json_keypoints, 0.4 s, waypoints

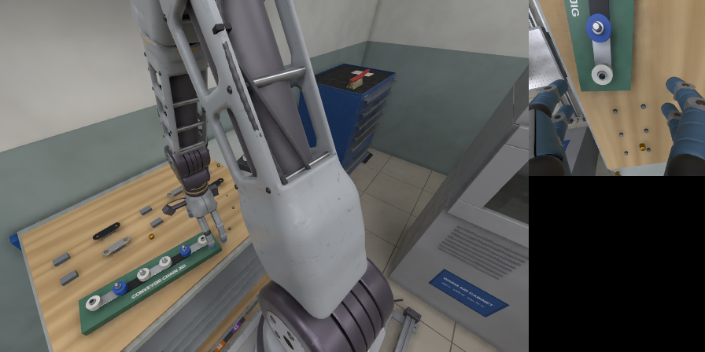R 632 -50 80, 1 0 -100, 98 -18 1, 120, tips 18 -68 147, 18 69 147, -18 68 147, -18 -69 147. Base. Camera 242 127 604, 51 -57 -65, -74 -67 0
{"arm": {"points": [630.3, -50.1, 200.2, 562.5, -37.0, 79.6, 700.5, -62.2, 80.9], "thumb": [18.4, -67.7, 147.2], "index": [18.4, 68.5, 147.1], "middle": [-18.4, 68.3, 147.0], "ring": [-18.4, -68.5, 147.1]}, "base": [0.0, 0.0, 0.000]}

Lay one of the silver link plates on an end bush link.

{"arm": {"points": [702.6, -94.8, 208.0, 647.8, -85.0, 87.6, 759.0, -106.0, 88.4], "thumb": [18.4, -56.3, 147.1], "index": [18.4, 50.8, 147.0], "middle": [-18.4, 50.8, 146.9], "ring": [-18.4, -50.9, 147.0]}, "base": [-0.1, 0.9, 0.000]}
